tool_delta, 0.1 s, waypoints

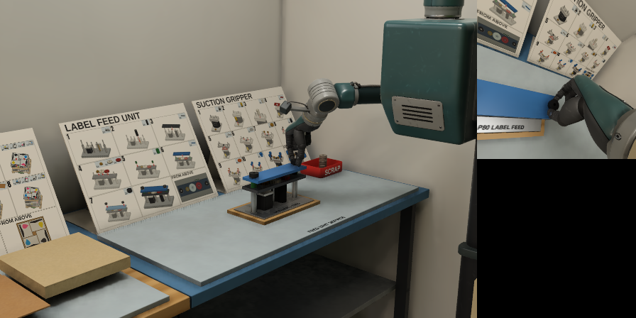R 159 463 1719, -1 100 0, -42 0 91, 10, tips 17 29 124, 15 63 126, 6 45 63, -10 42 56, -22 42 51. Base. Camera 597, 0 26 97, 100 0 0

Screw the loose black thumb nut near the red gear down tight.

R499500500499499538490t500515495i503484494m500500500r500500500l500500500 B500499500
